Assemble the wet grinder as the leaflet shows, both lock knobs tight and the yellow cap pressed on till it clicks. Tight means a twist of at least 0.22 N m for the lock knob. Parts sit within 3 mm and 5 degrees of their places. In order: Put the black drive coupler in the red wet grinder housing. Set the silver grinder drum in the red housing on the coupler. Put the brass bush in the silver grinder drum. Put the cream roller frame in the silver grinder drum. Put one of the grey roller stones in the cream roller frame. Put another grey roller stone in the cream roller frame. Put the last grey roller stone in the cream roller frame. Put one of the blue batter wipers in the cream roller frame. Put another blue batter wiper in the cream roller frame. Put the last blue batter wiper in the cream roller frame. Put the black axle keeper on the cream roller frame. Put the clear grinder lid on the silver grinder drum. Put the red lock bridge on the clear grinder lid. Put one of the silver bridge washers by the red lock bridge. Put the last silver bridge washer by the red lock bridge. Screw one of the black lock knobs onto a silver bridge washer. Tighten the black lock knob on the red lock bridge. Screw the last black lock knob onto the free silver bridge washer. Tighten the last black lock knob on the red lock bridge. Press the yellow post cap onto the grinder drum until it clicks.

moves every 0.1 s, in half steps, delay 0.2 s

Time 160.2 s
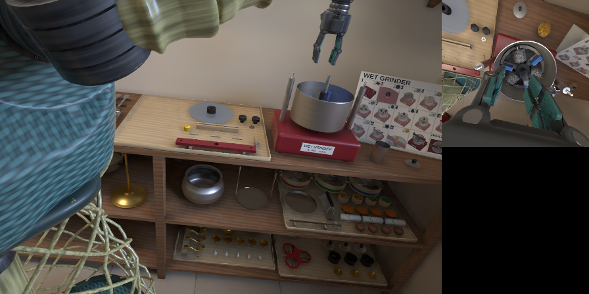C533 R598559504500600500599500489048e576476388

R414544540
R414546540
R414548540
R417550537
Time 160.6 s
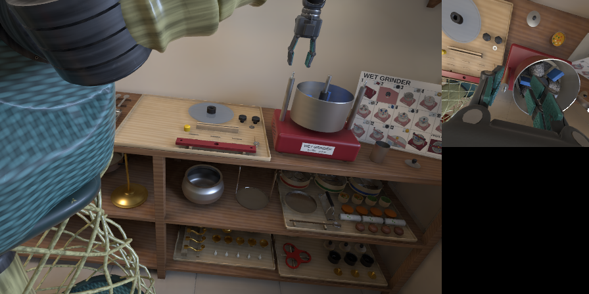C533 R579567513500600500599500489054e572477397

R418552536
R418554536500500500506
R419554538
R420556537
